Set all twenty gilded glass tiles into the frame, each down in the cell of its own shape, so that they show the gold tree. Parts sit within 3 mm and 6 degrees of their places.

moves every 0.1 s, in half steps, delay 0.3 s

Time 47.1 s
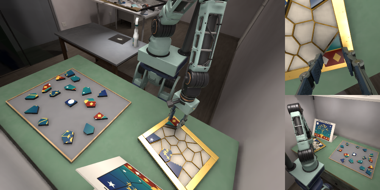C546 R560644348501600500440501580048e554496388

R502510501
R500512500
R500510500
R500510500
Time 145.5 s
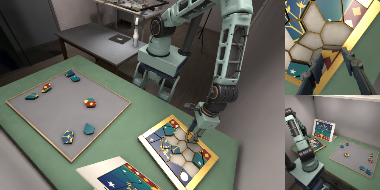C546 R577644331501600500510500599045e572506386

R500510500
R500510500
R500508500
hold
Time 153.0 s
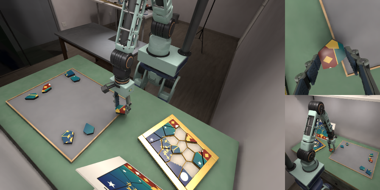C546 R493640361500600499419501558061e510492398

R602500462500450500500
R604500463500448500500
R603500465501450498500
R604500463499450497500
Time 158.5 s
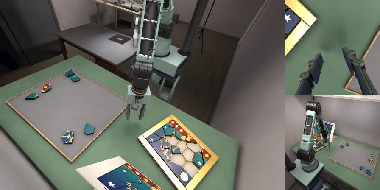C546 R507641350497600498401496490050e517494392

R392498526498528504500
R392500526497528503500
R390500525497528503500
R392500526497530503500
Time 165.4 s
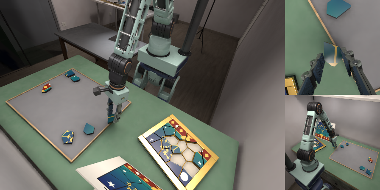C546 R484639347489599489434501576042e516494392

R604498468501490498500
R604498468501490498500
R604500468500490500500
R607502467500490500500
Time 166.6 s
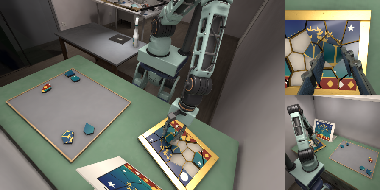C546 R552641326491599488420500560042e558500385

R516502494
R505500498
hold
hold
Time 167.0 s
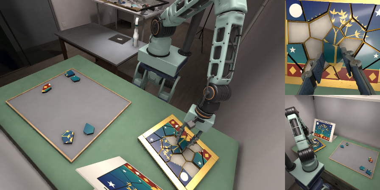C546 R566643322492599487417500556042e566504384

R500502500
R502508501
R502510501
R500510500
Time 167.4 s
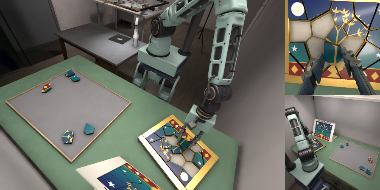C546 R567644322492599487417501556042e566504384

R500508500
R500510500
R500510500
R500508500
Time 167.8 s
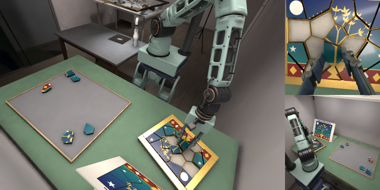C546 R567646322492599487417501556042e567506383

R500508500
R500510500
R500508500
R500500500
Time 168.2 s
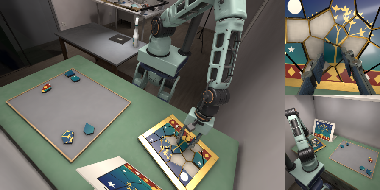C546 R567648322492599487417501556042e567507382

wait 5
R500500500500500500514
R500500500500500500505
hold
hold
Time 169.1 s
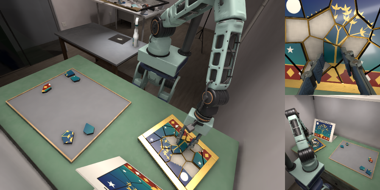C546 R567649322492599487417501556042e567508381

hold
R500496500
R500492500
R493484501
R484478502500502500522
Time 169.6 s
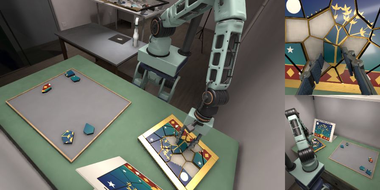C546 R567649322492599487417501556047e567508381

R461474504501506498500
R435476508503510497500
R414484512503514497500
R400492512502516496500
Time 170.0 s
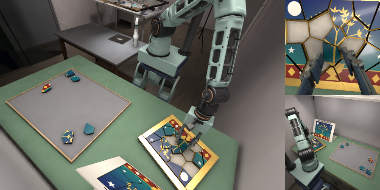C546 R566645322492599487418501557047e566505383

R397498515502518496500
R392500515502518496500
R395502514503516497500
R396500513503516497500
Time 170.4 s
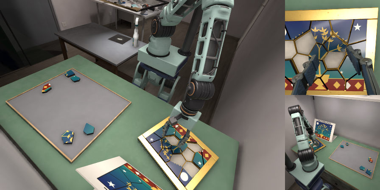C546 R549642324493599489423502564069e554501383

R393500514503518497500
R395500514502516496500
R397500515501516498500
R397500515503516499500
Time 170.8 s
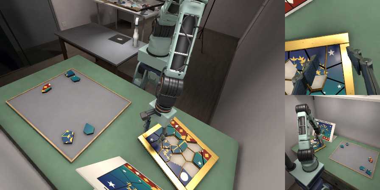C546 R526642327495600492432503574069e540500382

R397500515503516497500
R397500515502516496500
R392500515501518498500
R395500514503518499500
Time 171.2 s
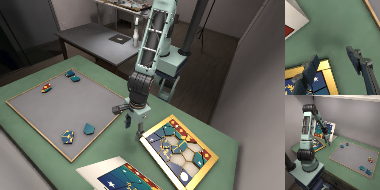C546 R506642329496600493441503581069e525501382

R398504513503516497500
R397508515503516497500
R401512515503516497500
R407514513503516499500
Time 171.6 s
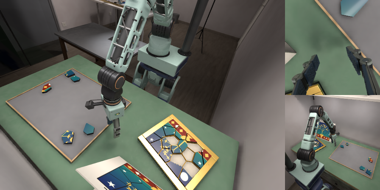C546 R480642333498600496453503588069e512504383

R426514509503512499500
R451508507500506500500
R474504504499504502500
hold
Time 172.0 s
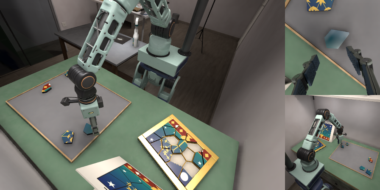C546 R461644335501600498463502593069e500511382

hold
hold
R500502500
R502508501
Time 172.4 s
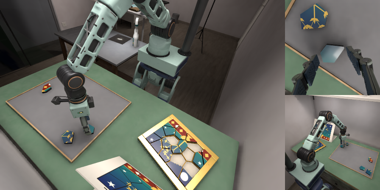C546 R452645337501600499468501595069e496514382

R504516502
R502518501
R500516500
R500512500
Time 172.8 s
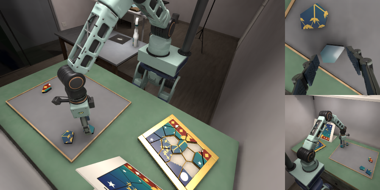C546 R452646337500600499468501595069e496515382

R500508500
hold
hold
R500500500500500500487
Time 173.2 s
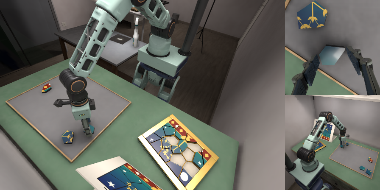C546 R452649337500600499468501595069e496517381

hold
hold
hold
R500498500
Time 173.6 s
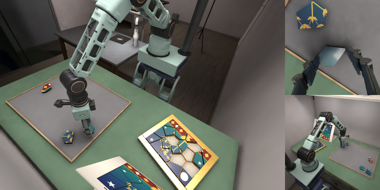C546 R452650337500600499468501595069e495517381

R500492500
R502484501
R506474501
R515464500500498500500
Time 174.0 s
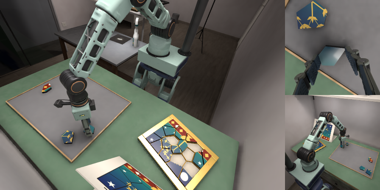C546 R452650337500600499468501595061e495517381

R537462497501492498500
R562466495501488498500
R583478491502486501500
R599488489502482501500
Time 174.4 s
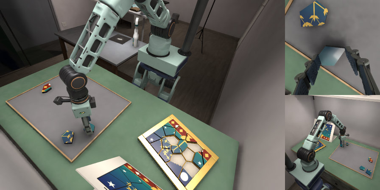C546 R453646337500600499468501595061e497513382

R608496489500480500500
R603500489501482498500
R603500489501482498500
R606500488501480498500
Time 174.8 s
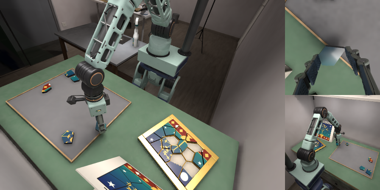C546 R471639335500600499457501590061e507505384

R605500490501480498500
R605500490501480498500
R605500490500482500500
R603500489500482500500
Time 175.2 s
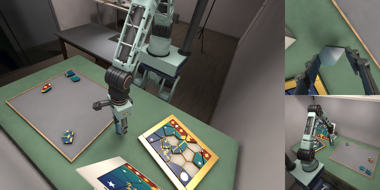C546 R491639333501600499446501584061e518501383

R605500490501482498500
R603502489501482498500
R606506488500480500500
R605510490500480500500
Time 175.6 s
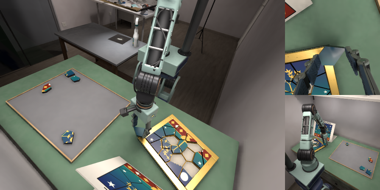C546 R514639331501600500434501575061e530499383

R599514489500482500500
R589516492499484497500
R563514495499488497500
R537508497498494499500
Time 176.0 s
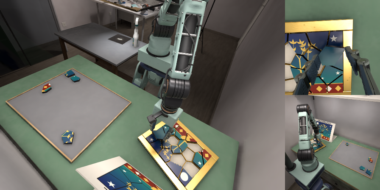C546 R537640329501600500424500565061e541500381

R517504497
hold
hold
R499498502
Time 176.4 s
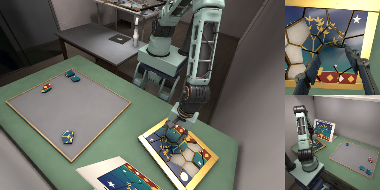C546 R553643328501600500418501557061e548503380

R502500501
R500504500
R501510498502498501500
R501510498
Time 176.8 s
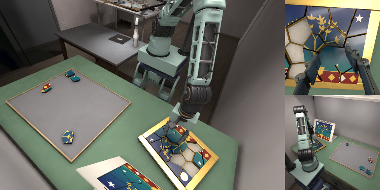C546 R554644328501600500418501557061e548503380

R500510500500500500500
R500510500
R500510500
R500506500
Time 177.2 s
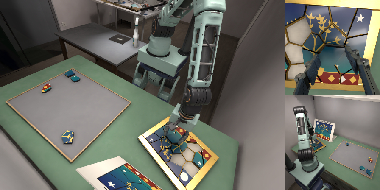C546 R555645328501600501417500556061e549504379

R500500500
hold
hold
hold
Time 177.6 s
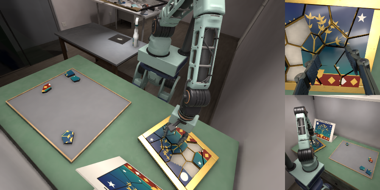C546 R555647328501600500417501556061e549505378

hold
hold
R500500500500500500515
R500500500500500500506
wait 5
R500498500
R500492500
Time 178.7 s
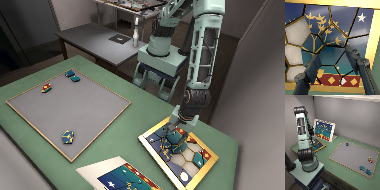C546 R555647328501600500417501556065e549505378

R494486504
R485480509500500500496
R466480522
R445482539
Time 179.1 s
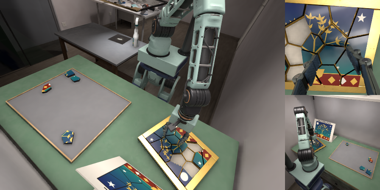C546 R555647328501600500417501556068e549505378

R427486551
R416494556
R409498560
R409500562
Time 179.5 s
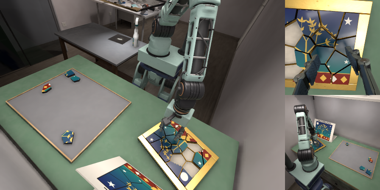C546 R547642332501600500417501556063e544500382

R409500560500502500500
R411500563
R411500561
R409502562
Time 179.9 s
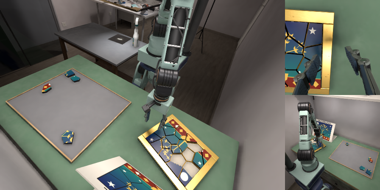C546 R529641345501600500417501556063e533494388

R409500562
R411500563
R411500561499502502500
R409500560
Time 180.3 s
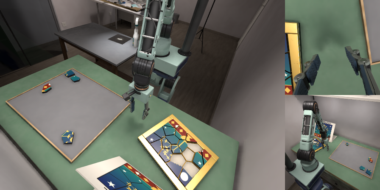C546 R512641357502600499418502557063e520492394

R409500562
R409500562
R411500563
R411500563
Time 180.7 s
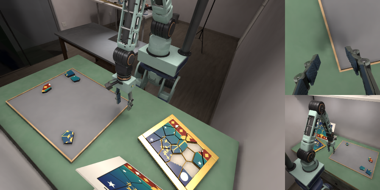C546 R490641371501600498418502557063e507491402

R411500561502502501500
R411500561
R411500563
R411500561
